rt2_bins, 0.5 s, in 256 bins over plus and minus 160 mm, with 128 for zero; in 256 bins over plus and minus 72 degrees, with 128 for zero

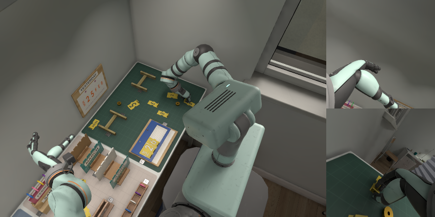R 319 -478 20, -2 -17 -99, -100 10 0, 12, tips 13 26 104, 20 51 105, 5 52 105. L 452 201 587, 44 -85 -28, -89 -45 -1, 81, tips 13 10 103, 18 -89 104, 3 -89 105. Base. Camera 38 335 1196, 26 -49 -83, -88 -47 0

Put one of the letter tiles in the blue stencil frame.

0 128 128 128 128 128 128 239 128 130 128 128 125 128 128 125 128 128 128 128 128 128 128 0 128 128 128 128 128 128 128 128 128 128 128 128
